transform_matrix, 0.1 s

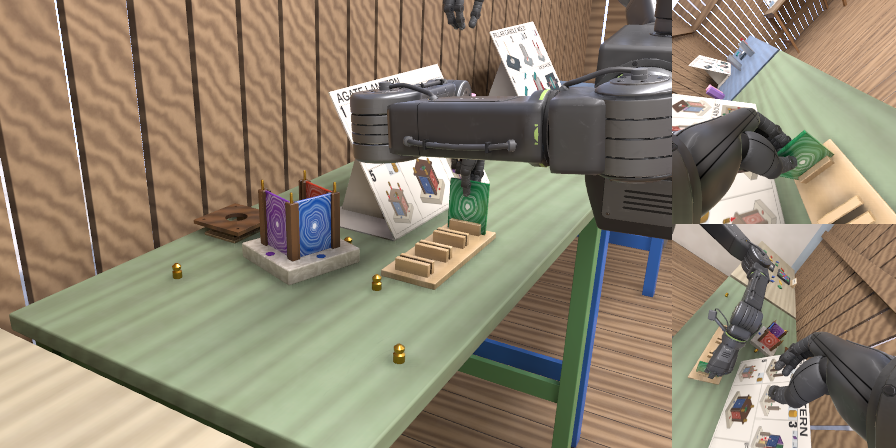R 422 -319 383, 0 0 -100, 45 89 0, 21, tips 12 23 104, 20 56 105, 6 56 105, -8 33 55, -18 33 50. L 368 -222 95, 0 4 -100, 12 99 4, 2, tips 13 -30 104, 20 -44 105, 5 -44 105, -8 -34 54, -18 -33 49. Base. Camera 30 973 502, 43 -83 -36, -89 -46 -1
right matrix: -0.892 0.452 0.000 0.422 0.452 0.892 0.000 -0.319 0.000 0.000 -1.000 0.383; gripper: 0.021; thumb: 0.012 0.023 0.104; index: 0.020 0.056 0.105; middle: 0.006 0.056 0.105; ring: -0.008 0.033 0.055; little: -0.018 0.033 0.050
left matrix: -0.993 0.119 0.003 0.368 0.119 0.992 0.039 -0.222 0.001 0.040 -0.999 0.095; gripper: 0.002; thumb: 0.013 -0.030 0.104; index: 0.020 -0.044 0.105; middle: 0.005 -0.044 0.105; ring: -0.008 -0.034 0.054; little: -0.018 -0.033 0.049
base: 0.000 0.000 0.000

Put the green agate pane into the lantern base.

right matrix: -0.892 0.452 0.000 0.422 0.452 0.892 -0.001 -0.319 -0.001 -0.001 -1.000 0.383; thumb: 0.012 0.022 0.104; little: -0.018 0.033 0.051
left matrix: -0.993 0.119 0.004 0.369 0.119 0.992 0.039 -0.222 0.001 0.039 -0.999 0.099; gripper: 0.001; thumb: 0.014 -0.038 0.102; index: 0.019 -0.041 0.104; middle: 0.005 -0.039 0.104; ring: -0.009 -0.034 0.052; little: -0.017 -0.033 0.048
